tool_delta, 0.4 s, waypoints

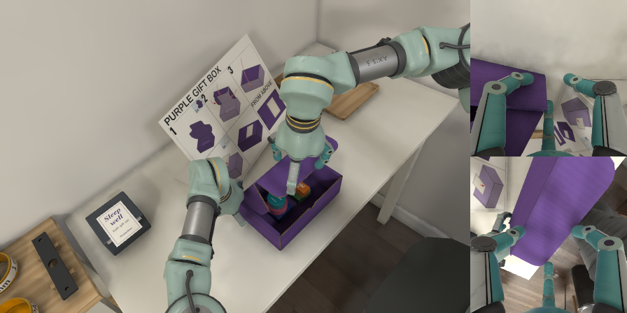R 56 568 428, -6 100 6, 69 8 -72, 84, tips 0 -51 146, 43 25 147, -43 25 146. L -104 742 450, 7 96 28, -100 8 -3, 56, tips 0 36 146, 32 -18 146, -31 -18 147. Base. Camera 798, -10 76 64, 99 13 0

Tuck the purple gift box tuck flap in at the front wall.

R500513530503500502501t500500500i501500500m499501501 L500500499500500500501t500500500i499500500m500500500 B500500500
